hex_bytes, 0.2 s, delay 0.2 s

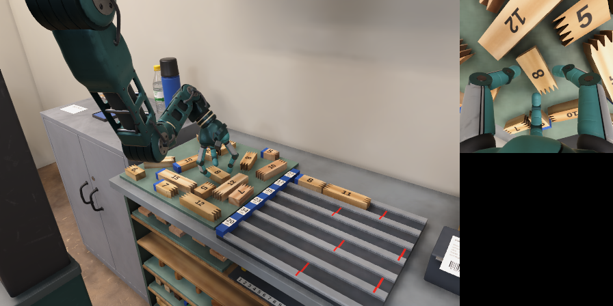R -66 535 927, 5 100 -2, -95 5 31, 61, tips 0 -39 152, 34 20 152, -34 19 153. Base. Camera 579, -2 46 89, 100 5 0

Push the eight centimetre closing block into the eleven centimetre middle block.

802802805800800800950800800800800800800800800800800800800
